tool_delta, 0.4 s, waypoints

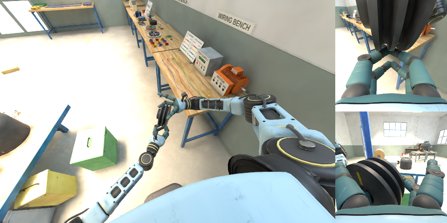R -35 461 390, -96 -17 -23, -24 0 97, 112, tips 19 -94 114, 19 80 125, -19 16 129, -19 -27 130. L -21 578 336, 35 14 93, 94 -1 -35, 0, tips 18 3 129, 19 -7 130, -19 -5 130, -19 5 130. Base. Head -22 52. Camera 1596, 0 79 61, 100 0 0

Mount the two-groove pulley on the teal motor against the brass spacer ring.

R504498503499500502500t500501501i500500500m500498499r500496501 L502501498500500500501t501481488i500530480m500531479r500470480 B609497498
